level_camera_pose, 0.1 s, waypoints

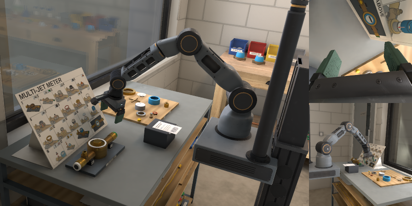R -141 604 1277, -14 96 22, -72 -26 64, 94. Base. Camera 694, 4 38 92, 100 -10 0
R465651569486596522428474564094 B500500500

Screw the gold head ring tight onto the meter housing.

R466652583483594528420470552094
